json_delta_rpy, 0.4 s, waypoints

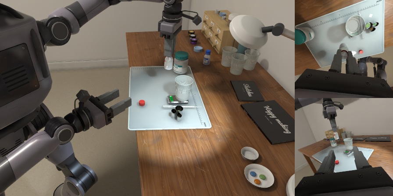R 349 257 149, 14 99 1, 99 -14 -1, 52. L 332 544 193, -1 0 -100, 24 -97 0, 17. Camera 791 -167 606, -50 63 -60, 78 63 0

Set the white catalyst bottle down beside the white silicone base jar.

{"right": {"position": {"x": -0.1, "y": 0.0, "z": 0.1}}, "left": {"position": {"x": -18.0, "y": 95.7, "z": -23.2}, "rotation": {"roll": 0.6, "pitch": 0.2, "yaw": 3.3}, "grip": 0.12}}
